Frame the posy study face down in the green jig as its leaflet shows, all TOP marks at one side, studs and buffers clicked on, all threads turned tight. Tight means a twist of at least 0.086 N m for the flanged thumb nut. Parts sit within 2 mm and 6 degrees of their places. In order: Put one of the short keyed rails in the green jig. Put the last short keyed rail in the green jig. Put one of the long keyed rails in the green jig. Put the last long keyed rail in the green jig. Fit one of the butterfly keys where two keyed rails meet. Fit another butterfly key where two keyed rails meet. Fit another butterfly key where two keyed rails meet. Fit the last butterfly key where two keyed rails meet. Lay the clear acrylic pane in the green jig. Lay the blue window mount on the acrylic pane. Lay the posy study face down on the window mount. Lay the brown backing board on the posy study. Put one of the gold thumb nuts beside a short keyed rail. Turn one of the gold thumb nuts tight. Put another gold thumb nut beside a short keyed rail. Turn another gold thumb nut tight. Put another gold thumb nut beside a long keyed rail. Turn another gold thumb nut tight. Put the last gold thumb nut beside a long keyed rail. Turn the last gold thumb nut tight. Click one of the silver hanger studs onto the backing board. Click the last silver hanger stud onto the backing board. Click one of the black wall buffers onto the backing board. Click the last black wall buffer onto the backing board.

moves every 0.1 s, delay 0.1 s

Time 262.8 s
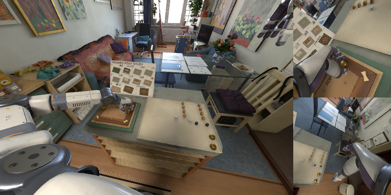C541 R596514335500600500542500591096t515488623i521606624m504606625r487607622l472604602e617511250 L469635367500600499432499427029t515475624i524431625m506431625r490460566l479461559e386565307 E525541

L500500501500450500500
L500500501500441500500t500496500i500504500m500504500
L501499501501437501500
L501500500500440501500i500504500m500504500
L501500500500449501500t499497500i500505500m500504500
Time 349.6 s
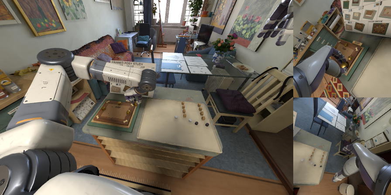C541 R596514335500600500542500591096t515488623i521606624m504606625r487607622l472604602e617511250 L483603356501600500581500441016t515473624i524442625m506442625r490458556l478459551e423538334 E525541

L433524496500490501500e446519470
L437527496500492501500e452518468
L445529496500493500500
L458528497500495500500
L474527497500497501500
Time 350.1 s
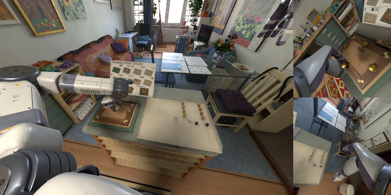C541 R596514335500600500542500591096t515488623i521606624m504606625r487607622l472604602e617511250 L450615354500600500589499455016t515473624i524442625m506442625r490458556l478459551e397547319 E525541

L487522499
L496515500
L500508500t501489497i499505498m500506497
L501503500t501491498i499504499m500505498
hold
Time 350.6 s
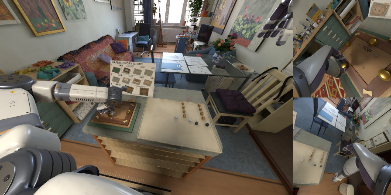C541 R596514335500600500542500591096t515488623i521606624m504606625r487607622l472604602e617511250 L443625354500600499591500458016t515473624i524442625m506442625r490458556l478459551e392551316 E525541

hold
hold
L500500500
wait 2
L499503500
L498508500
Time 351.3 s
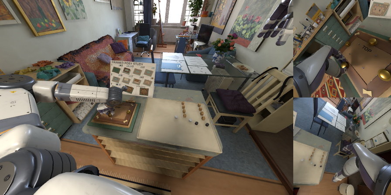C541 R596514335500600500542500591096t515488623i521606624m504606625r487607622l472604602e617511250 L443626354499600500591500458017t515474624i524442626m506442625r490458556l478459551e393551316 E525541

L497513500
L497515501
L498514501
L499510500
L500506500
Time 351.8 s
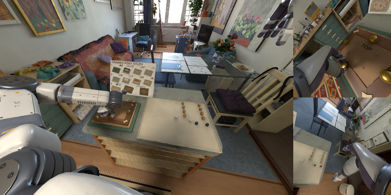C541 R596514335500600500542500591096t515488623i521606624m504606625r487607622l472604602e617511250 L441632354499600499591500458017t515474624i524442626m506442625r490458556l478459551e393553316 E525541

L500503500
L500502500
hold
hold
hold
L500502499
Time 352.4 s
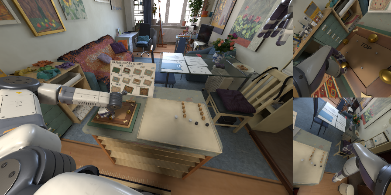C541 R596514335500600500542500591096t515488623i521606624m504606625r487607622l472604602e617511250 L441634354499600499591500458017t515474624i524442626m506442625r490458556l478459551e394553317 E525541

L500504499500502499500
L500503500500513499500
L500501501500528500500
L501500500501543500500
L501500500501553499500
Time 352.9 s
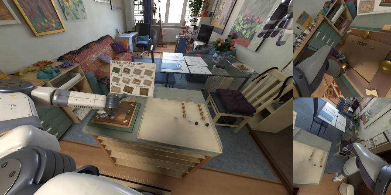C541 R596514335500600500542500591096t515488623i521606624m504606625r487607622l472604602e617511250 L441635354500600499576500435017t515474624i523442626m506442625r490458556l478459551e390554313 E525541

L501500500500558499500
L501500500500559500500t500488497m499506497
L501500499501555500500t500487497i499505498m499507497e477502451
Re500499500 L501501498500551499500t500486496i499506497e486492465
L500501498500544499500
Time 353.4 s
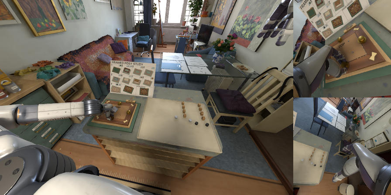C541 R596514335500600500542500591096t515488623i521606624m504606625r487607622l472604602e617511250 L442635354499600499489499401016t515473624i524441626m506442625r490458556l478459551e375558288 E525541

Re500501500 L500500499500536499500e497486490
L500500499500530499500t500488497i499507498m500508496
Re500500499 L499500499500528499500e501488503
L499500499500528499500
L499500499500528499500
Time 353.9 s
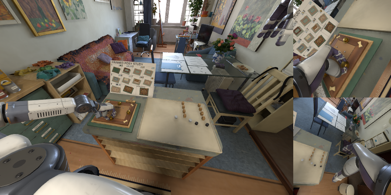C541 R596514335500600500542500591096t515488623i521606624m504606625r487607622l472604602e617511250 L442635354499600500434500425016t515472624i524441626m506441625r490458556l478459551e373552283 E525541

L500500499499528499500
L500500499499528500500
L499500499499531500500
L499500499499539500500
L499500499499546499500
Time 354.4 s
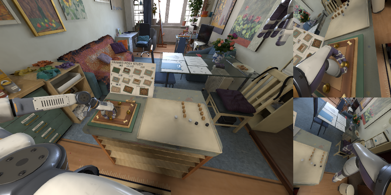C541 R596514335500600500542500591096t515488623i521606624m504606625r487607622l472604602e617511250 L442635353499600501405499468016t515472624i524441626m506441625r490458556l478459551e374553287 E525541

L499500499499552499500
L499500499499556500500
L499500499499552500500
L499500499498542500500t499491498i499507498m500508497
L498500501498525500500t500496499i499503499m500503499
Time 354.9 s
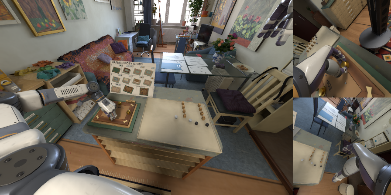C541 R596514335500600500542500591096t515488623i521606624m504606625r487607622l472604602e617511250 L442635353500600501412500547016t515472624i524441626m506441625r490458556l478459551e382559303 E525541

L497500502t500501500i500499500m500499500
L497500502500491501500t501503500i500497500m500497500
L498500501500475501500t500505500i500496500m500496500
L499500500500459500500i500492499m500493499r500500503l500500502
L500500500500448500500t500501500i499492499m500493499r500501504l500501503
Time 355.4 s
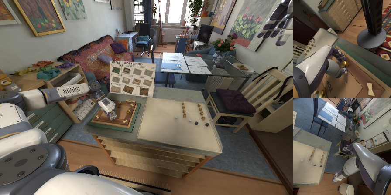C541 R596514335500600500542500591096t515488623i521606624m504606625r487607622l472604602e617511250 L442635354500600500412499548025t515475624i525436626m506435626r490458556l478459551e384560305 E525541

L500500499499445499500i499494499r501503504l501502506
L501499499500448499500i499499500m500499500r500501505
L501499499500453499500m500501500l500500503e487489471
L502499499500461499500i500502500r500500504l500500502
L501500500500468499500r500500502l500500502
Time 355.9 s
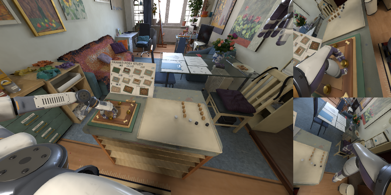C541 R596514335500600500542500591096t515488623i521606624m504606625r487607622l472604602e617511250 L441635353499600500407499463030t515476624i523430625m506430625r490459563l478460557e375553289 E525541

L500500500500471500500r500500502
L501500499500472500500
L501500499500472500500r500500501e497500494
L501500500500472500500
L501499501501472500500
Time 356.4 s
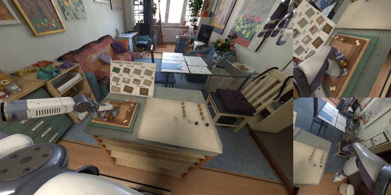C541 R596514335500600500542500591096t515488623i521606624m504606625r487607622l472604602e617511250 L442635353500600499437499422030t515476624i524431625m506431625r490460566l478460559e373551283 E525541

L500500500500472500500
L500500500500467500500
L501500501501460500500
L501499501501454500500
L501499501500447500500
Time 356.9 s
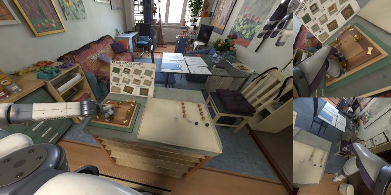C541 R596515335500600500542500591096t515488623i521606624m504606625r487607622l472604602e617511250 L442635353500600500491500400030t515476624i524431625m506431625r490460566l478460559e374553286 E525541

L501500501500443500500t500496500i500504500m500504500
L501501501500441501500
L500501501499444501500t500496500m500504500
L500501500499451501500t500497500i500504500m500504500e530512539
L500500499499464501500t500499500m500504500
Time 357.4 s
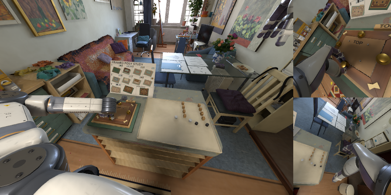C541 R596515335500600500542500591096t515488623i521606624m504606625r487607622l472604602e617511250 L442635353501600501578499437022t515472624i524435625m506435625r490460566l478460559e386561307 E525541

L500500499499480501500t500502500i500504500m500504500
Li500504500m500502500
Lt501497500i500499500m500501500
L501500499t501491498i499502499m500503498r500500499l501500499
Lt501486497i499504499m500505498r500500497l501500497
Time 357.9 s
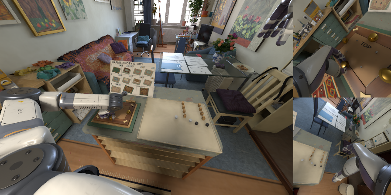C541 R596514335500600500542500591096t515488623i521606624m504606625r487607622l472604602e617511250 L442635353500600500591500458019t515472624i524438625m506438625r490460566l478460559e392563314 E525541

L500500500499510500500t501489498
L500500499499524500500t501492498i499505498r500500497
L500501499500540500500r500500497l500500498
L500501499500551500500t500492498l500500498
L500500499500557499500t499491498i499506499m500505498r500500497l500499498
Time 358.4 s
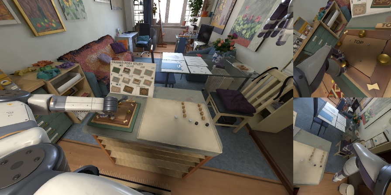C541 R596514335500600500542500591096t515488623i521606624m504606625r487607622l472604602e617511250 L442635353500600499574500433017t516470624i523438625m506438625r490460562l479460556e387561309 E525541

L500500499500559499500t499489497m500506498r500499497l500499498
L500500499501557499500i499507498m500506497l500499498
L499501499500553499500r500499498l500499498
L499501499500546499500r500499498l500499498
L499500499500537499500e497485488
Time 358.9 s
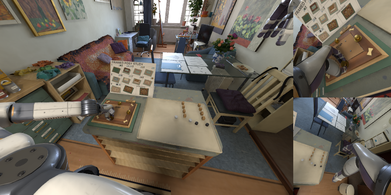C541 R596514335500600500542500591096t515488623i521606624m504606625r487607622l472604602e617511250 L442635353499600499477499403016t515469624i523438625m506438625r490459558l478459552e375553287 E525541

L499500499500529499500
L499501500500526499500r499499499e502487502
L499501500500525499500
L499500500500525500500
L499500500500524500500
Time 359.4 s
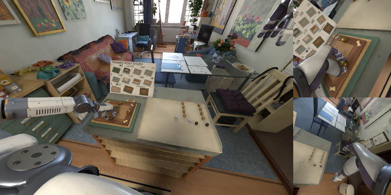C541 R596514335500600500542500591096t515488623i521606624m504606625r487607622l472604602e617511250 L442635353499600500432499427016t515469624i523438625m506438625r490458556l478458551e374547285 E525541

L499501500500525499500
L499500500499525499500
L499500500499526500500
L500501500499534500500
L500500500500544499500
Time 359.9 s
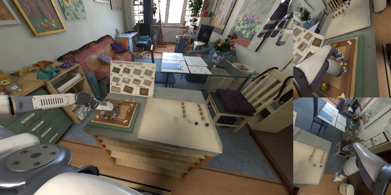C541 R596514335500600500542500591096t515488623i521606624m504606625r487607622l472604602e617511250 L442635353499600500409499460016t515469624i523438625m506438625r490458556l478458551e375550288 E525541

L500500501499552499500
L500500501499556499500
L500500501500553500500
L500500500500544500500t499490497m500506498
L500500500500529500500t500495499i500503499m500503499
